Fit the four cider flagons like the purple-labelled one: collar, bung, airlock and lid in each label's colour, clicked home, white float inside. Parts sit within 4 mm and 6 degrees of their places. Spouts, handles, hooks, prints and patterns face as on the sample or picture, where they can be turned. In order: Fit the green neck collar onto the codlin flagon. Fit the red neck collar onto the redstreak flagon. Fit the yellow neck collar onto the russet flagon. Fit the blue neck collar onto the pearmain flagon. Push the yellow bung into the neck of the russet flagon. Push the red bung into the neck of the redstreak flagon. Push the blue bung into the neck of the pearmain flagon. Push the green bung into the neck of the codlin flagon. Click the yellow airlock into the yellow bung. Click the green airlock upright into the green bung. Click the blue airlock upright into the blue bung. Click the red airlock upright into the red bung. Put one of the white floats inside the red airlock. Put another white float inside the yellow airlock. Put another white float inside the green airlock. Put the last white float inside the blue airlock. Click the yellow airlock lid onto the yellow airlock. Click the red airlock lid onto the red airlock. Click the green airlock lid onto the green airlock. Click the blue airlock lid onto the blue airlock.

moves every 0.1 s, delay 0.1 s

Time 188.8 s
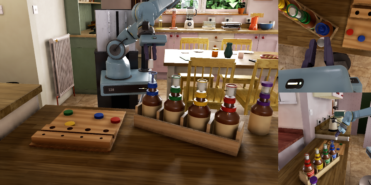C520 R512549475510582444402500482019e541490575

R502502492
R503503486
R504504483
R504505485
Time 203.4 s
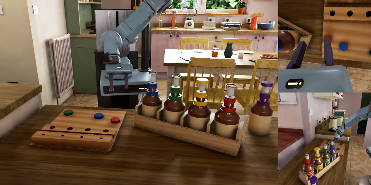C520 R477579466507582443401500489045e526494543

R490551504500503500500e508540471
R493547503500503500500
R495541502
R497527501500501500500
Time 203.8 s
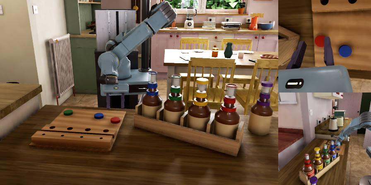C520 R474598467504582443400500493045e529510530

R499515501
R500506501
hold
hold
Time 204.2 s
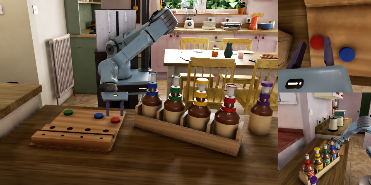C520 R473606468504582443400500494045e530517526

R501500500
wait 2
R500503500
R501506500
R502510501
